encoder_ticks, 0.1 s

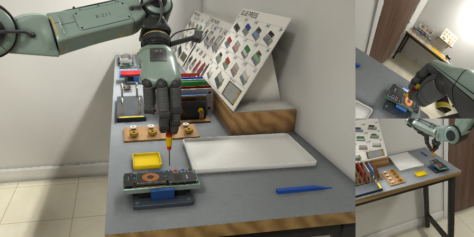R joints 4 27 73 -42 -113 100, 595 -175 150, -4 -8 -100, -45 -89 9, 1, tips 21 44 149, 31 66 150, 8 63 150, -14 51 71. Torso joints 824. Base. Camera 245 -788 425, 49 80 -35, 85 -52 0
2093,2358,2877,1570,767,3190,1,21,44,149,31,66,150,8,63,150,-14,51,71,824,0,0,2048

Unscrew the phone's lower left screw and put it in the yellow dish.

2091,2362,2868,1566,766,3191,0,22,49,148,30,61,149,8,62,150,-14,51,72,824,0,0,2048
